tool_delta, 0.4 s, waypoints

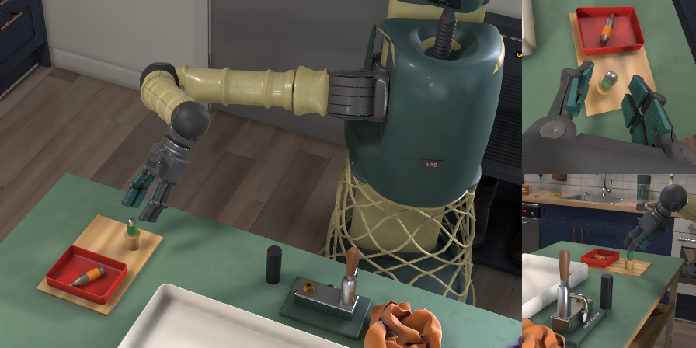R -224 1346 1407, -47 77 -43, -66 1 75, 52. Camera 2323, 2 66 75, 100 -4 0

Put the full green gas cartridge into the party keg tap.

R503506552500500500489
